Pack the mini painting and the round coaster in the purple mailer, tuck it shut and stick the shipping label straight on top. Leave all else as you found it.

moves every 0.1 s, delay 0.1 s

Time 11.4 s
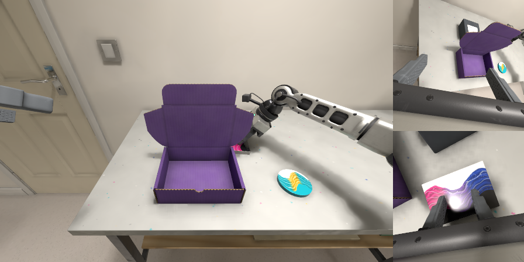C536 R544592364451586513525500597046e606547294 L439527299541561568591470472110e376549236 E489536

R540504500
R541504500
R539504500
R532503500
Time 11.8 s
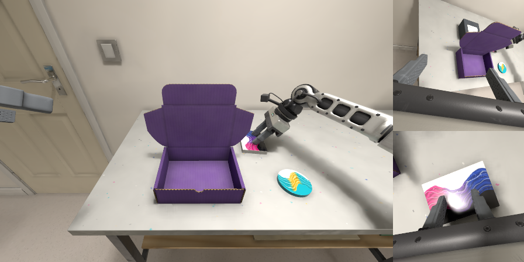C536 R560592364451586513525500597046e611546289 L439527299541561568591470472110e376549236 E489536

R524501500
R514490500
R505479500
R501474500
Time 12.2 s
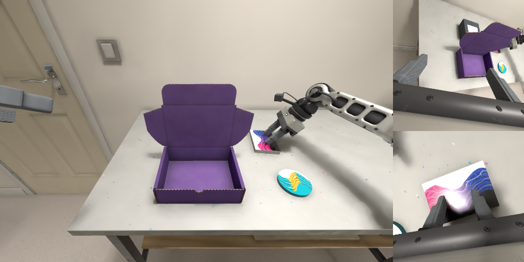C536 R570591364451586513525500597046e613545287 L439527299541561568591470472110e376548236 E489536

R500478500
R500487500
hold
hold
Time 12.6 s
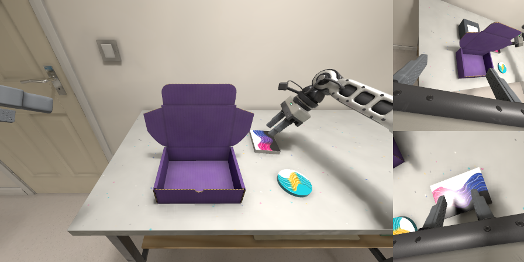C536 R571582364452587513526500597046e613543287 L439527299541561568591470472110e376548236 E489536

hold
R500500500500503500500
R499500500500507500508
R499499500500512499500
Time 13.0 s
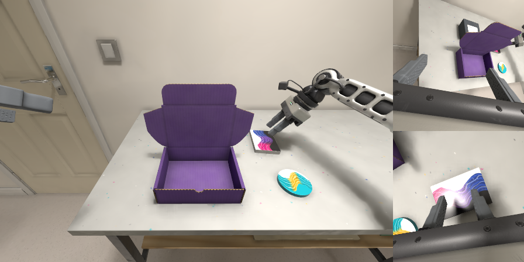C536 R570582364452587514528500596046e613543287 L439527299541561568591470472110e376548236 E489536

R499499499499517499516
R498499499499522499500
R498500499499526499509e509493489
R498499499499528500500
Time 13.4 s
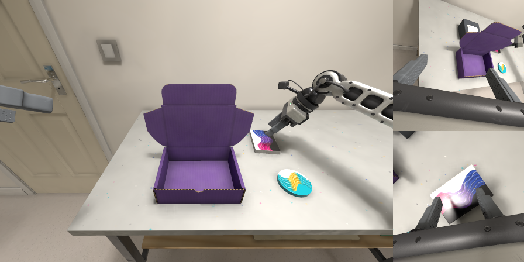C536 R570581364459588526554500584073e616542283 L439527299541561568591470472110e376549236 E489536

R499498498499528500509
R499499498498528499500
R499499498499528499510
R499499498499528500500
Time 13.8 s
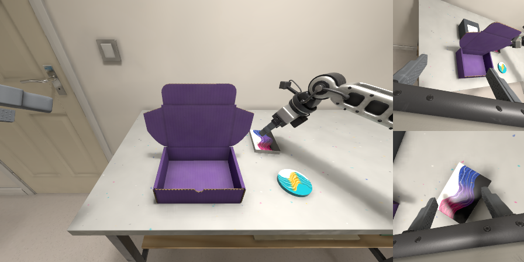C536 R569581363474588538583501555091e619539280 L439527299541561568591470472110e376548236 E489536

R499499498499528500509
R499499497498527499500
R499500497498527499509
R499500497499524499500
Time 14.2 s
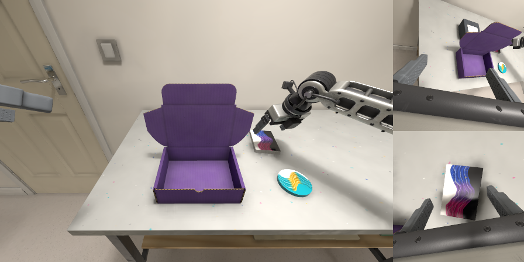C536 R569580362492589544599501517110e618539281 L439527299541561568591470472110e376548236 E489536

R500499497499520500500
R500499498499515500500
R500499499500509500500
R499500499500504500500
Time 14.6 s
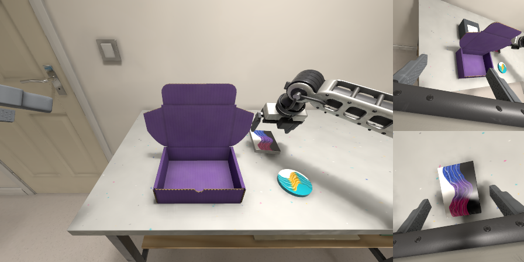C536 R569580361504590544599500490110e615540285 L439527299541561568591470472110e376548236 E489536

hold
hold
hold
R501506502
R501513504
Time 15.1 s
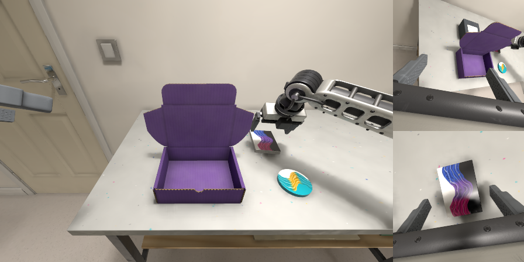C536 R568580361505590544599500488110e615540285 L439527299541561568591470472110e376548236 E489536

R501521507
R501525508
R500525507
R500522505e497503503
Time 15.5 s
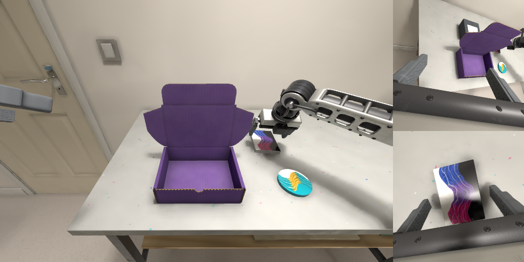C536 R569588364505590543599500488110e614542286 L439527299541561568591470472110e376548236 E489536

R501515504
R501509503
R500505501
R500502500
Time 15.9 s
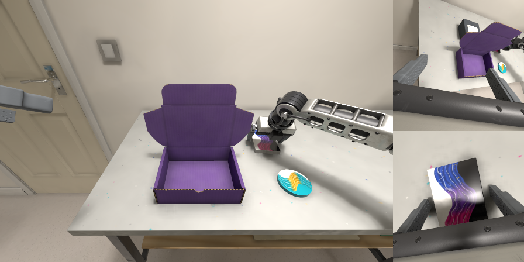C536 R569595366505590544599500488110e613544287 L439527299541561568591470472110e376549236 E489536

hold
R500500500500500500460
R500500500500500500460
R500500500500500500460
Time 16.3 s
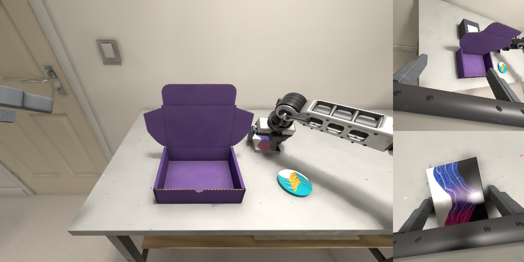C536 R569596366505590544599500488090e613544287 L439527299541561568591470472110e376549236 E489536

R500500500500500500490
R500500500500500500490
R500500500500500500490
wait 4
R500495499
R499489498
R498483495
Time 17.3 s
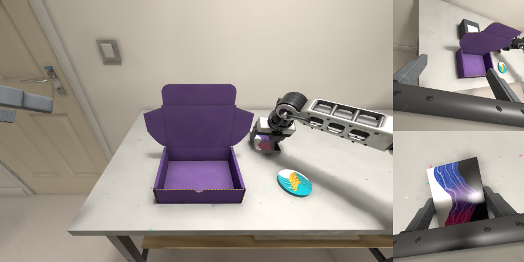C536 R569594365505590544599500488088e613544287 L439527299541561568591470472110e376548236 E489536

R497479489500499499500
R495477480
R492478471500498500500
R489481462
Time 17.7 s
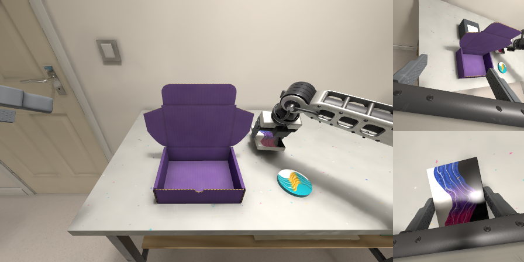C536 R567586359505590544599499489088e615541285 L439527299541561568591470472110e376549236 E489536

R487483456
R486486453499499500500
R485487453499498500500
R484487454499498500500
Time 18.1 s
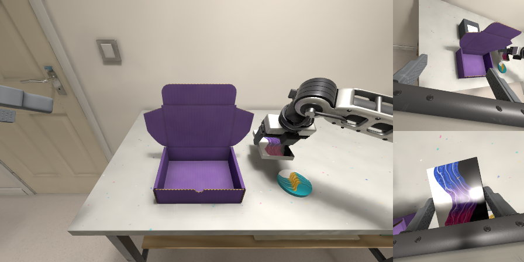C536 R562578340504590544600500492088e620539278 L439527299541561568591470472110e376549236 E489536

R482488456499498500500
R477490463
R470493470500499500500e488498522
R461496480500498500500
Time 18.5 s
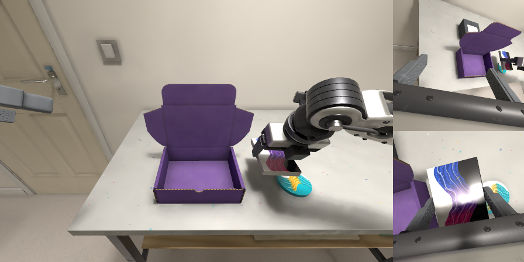C536 R553574323503590544600500494088e620537278 L439527299541561568591470472110e376549236 E489536

R455498488499498500500
R450500493499498501500
R448500496e451491544
R449500497500498500500e452478536
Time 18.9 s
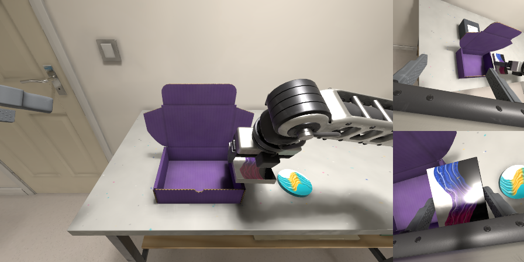C536 R536573318502590544600500496088e606538295 L439527299541561568591470472110e376548236 E489536

R451500499500498500500e453477529
R455502503e456481521
R460503507500498501500
R467504509
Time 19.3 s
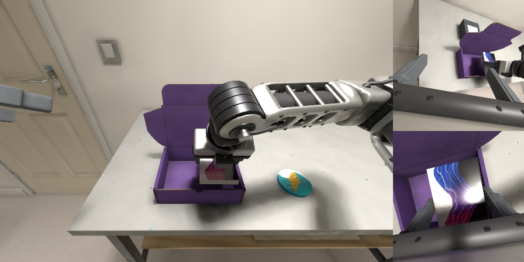C536 R513573318501590544600499498088e585528309 L439527299541561568591470472110e376548237 E489535

R475503510
R484503508501499500500
R490501506
R495500503
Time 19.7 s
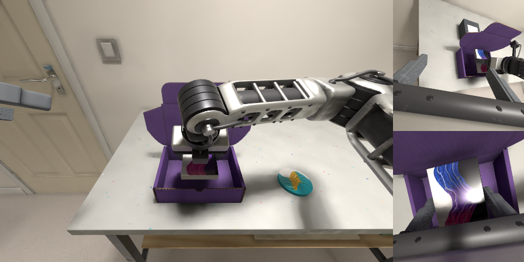C536 R504574321500590544600500500088e574528312 L439526299541561568591470472110e376548237 E489536

R498500501
hold
hold
R500508500
R500517500
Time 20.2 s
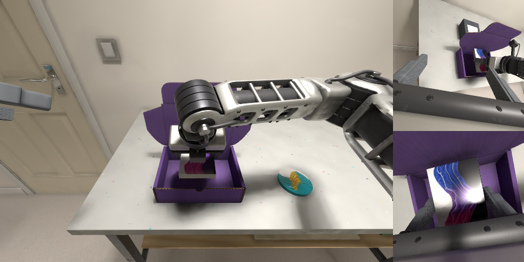C536 R502574322500590544600500500088e573529312 L439526299541561568591470472110e376548237 E489536

R500528500
R500535501
R500534500
R500527500
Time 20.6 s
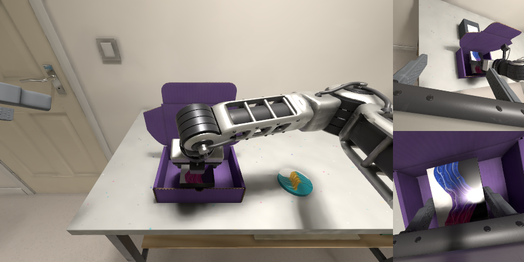C536 R502585322500590544600500500088e573535313 L439526299541561568591470472110e376548237 E489536

R500517500
R500509500
R500504500
R500501500500500500512
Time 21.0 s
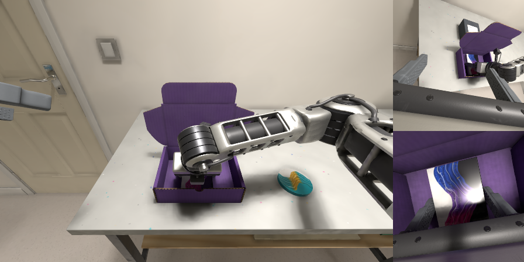C536 R502594322500590544600500500088e573539312 L439526299541561568591470472110e376548237 E489536

hold
hold
hold
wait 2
R501494500
